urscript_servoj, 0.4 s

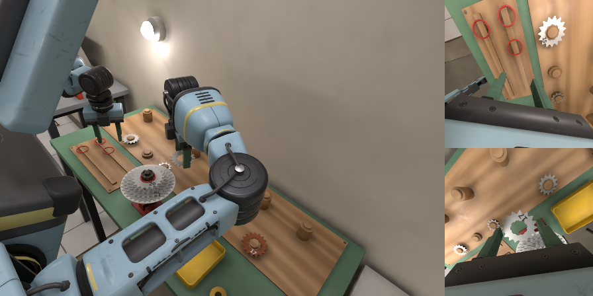R joints 122 12 -87 85 -85 95 -83, 508 -8 155, 1 0 -100, -40 -92 0, 72. L joints 116 61 -86 124 92 -93 124, 416 265 103, 0 -1 -100, 87 -50 1, 52. Torso joints 415. Base. Camera 139 -455 652, 61 49 -62, 69 -72 10
servoj([2.1355, 0.2124, -1.5111, 1.4870, -1.4754, 1.6611, -1.4492]) # right
rq_move(89) # right
servoj([2.0186, 1.0589, -1.5060, 2.1615, 1.6061, -1.6145, 2.1562]) # left
rq_move(134) # left
set_torso([0.415])
set_base([0.000, 0.000, 0.0000])

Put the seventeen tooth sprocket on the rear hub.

servoj([2.2166, 0.2507, -1.4603, 1.7368, -1.3645, 1.6987, -1.1784]) # right
rq_move(119) # right
servoj([1.9384, 1.1870, -1.5448, 2.1216, 1.5137, -1.5369, 2.0551]) # left
set_torso([0.414])
